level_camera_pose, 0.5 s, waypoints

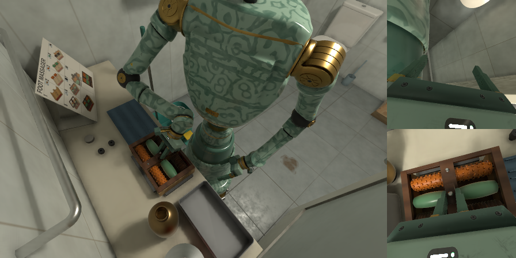R -99 766 380, -46 82 -35, -61 -1 79, 20. L 211 971 390, -76 64 -6, -23 -36 -91, 110. Base. Camera 1606, 5 83 56, 100 -6 0
R475691345454582465439499579020 L553743348424564494477464409110 B500500500

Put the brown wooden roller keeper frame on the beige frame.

R475694345454582465439499579009 L553743348423564493477463410110
